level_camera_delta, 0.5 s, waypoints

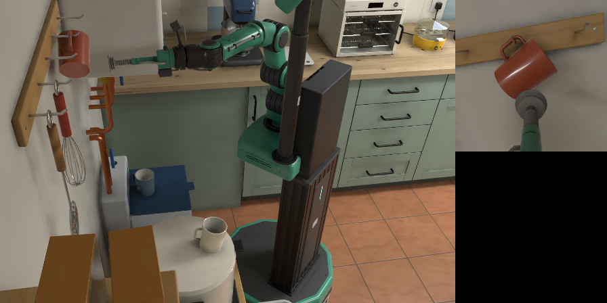R -300 591 1149, -97 1 -23, -23 8 97, 40. Camera 1419, 2 61 80, 100 -3 0

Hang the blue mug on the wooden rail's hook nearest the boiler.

R486685553544496515500
